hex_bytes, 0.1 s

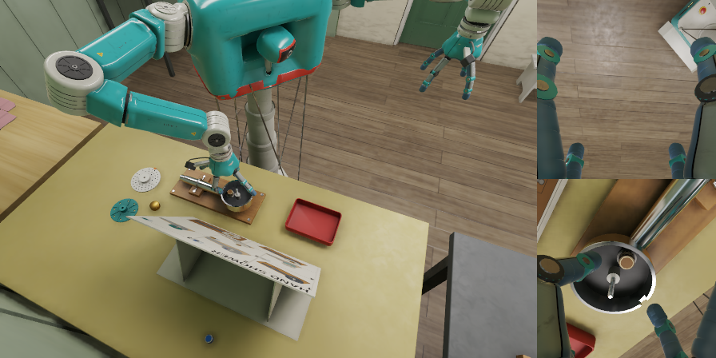R -137 690 494, 0 100 -1, 51 0 86, 61, tips 0 -37 123, 96 0 108, 0 37 123, -92 0 112. L 463 467 663, 0 100 0, -90 0 -44, 126, tips 0 73 123, 73 0 123, 0 -73 123, -73 0 123. Base. Camera 792, -2 81 59, 100 2 0

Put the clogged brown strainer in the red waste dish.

7FC7FD8167FE80280FB2280081E8018008008008007E7801800800800800800800800800800000800800800800800800800800800800800800800800800
